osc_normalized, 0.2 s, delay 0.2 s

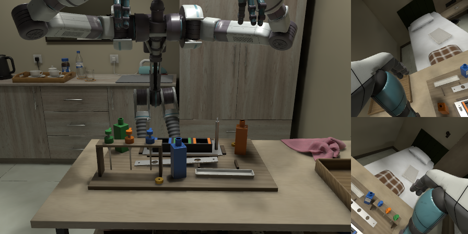R 669 -188 521, 0 0 -100, 100 0 0, 119, tips 21 -14 152, 30 130 154, 6 130 155. L 659 268 528, 0 1 -100, -100 0 0, 119, tips 22 14 152, 30 -130 154, 6 -130 154. Base. Camera 1763 -197 535, -94 16 -31, 17 99 0

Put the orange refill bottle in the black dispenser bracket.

[0.000, 0.000, 0.000, 0.000, 0.000, 0.000, -1.00, 0.000, 0.000, 0.000, 0.000, 0.000, 0.000, 0.000, 0.000, 0.000, 0.000, 0.000, 0.000, 0.000, 0.000, 0.000, -1.00, 0.000, 0.000, 0.000, 0.000, 0.000, 0.000, 0.000, 0.000, 0.000, -0.029, 0.171, -0.082]
